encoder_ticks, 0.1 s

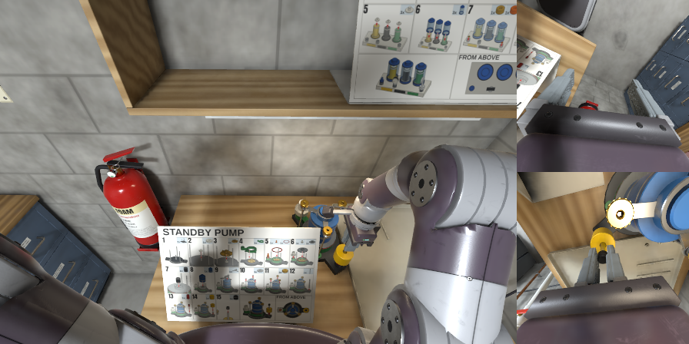R joints 13 6 25 116 1 33 77, 362 -258 162, 1 1 -100, 100 -1 1, 17. L joints 69 -16 33 130 0 33 -52, 136 386 178, 0 -1 -100, -30 95 -1, 94. Torso joints 774. Base. Camera 24 1 774, 72 1 -69, 1 -100 0
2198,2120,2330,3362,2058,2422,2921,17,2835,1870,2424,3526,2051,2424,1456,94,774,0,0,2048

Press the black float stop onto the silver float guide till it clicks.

2198,2118,2330,3363,2058,2422,2921,0,2836,1871,2424,3526,2051,2423,1455,94,774,0,0,2048
